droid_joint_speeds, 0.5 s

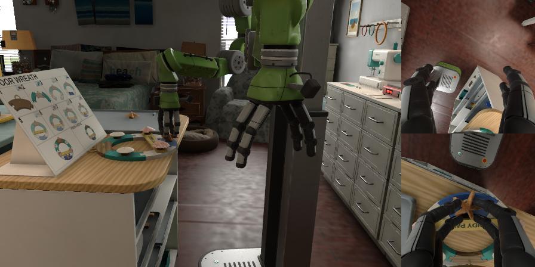R joints -37 -41 82 57 41 -120 -29, 353 7 46, 2 2 -100, -27 96 1, 21, tips 18 -19 146, 18 18 146, -18 18 147, -18 -18 145. L joints 78 -13 87 39 121 147 -118, 169 619 174, 0 0 -100, 95 33 0, 126, tips 18 74 147, 18 -74 147, -18 -74 147, -18 74 147. Torso joints 792. Base. Camera 351 1162 359, -10 -96 -26, -100 10 1

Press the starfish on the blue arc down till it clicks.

[0.01, -0.02, 0.07, -0.01, 0.04, -0.08, 0.04, 0.82, 0.000, -0.004, 0.000, 0.000, 0.002, -0.001, 0.000, 0.002, -0.001, 0.000, -0.002, 0.000, 0.00, 0.00, 0.00, 0.00, 0.00, 0.00, 0.00, 0.00, 0.000, 0.000, 0.000, 0.000, 0.000, 0.000, 0.000, 0.000, 0.000, 0.000, 0.000, 0.000, -0.001, 0.000, 0.000, 0.000]
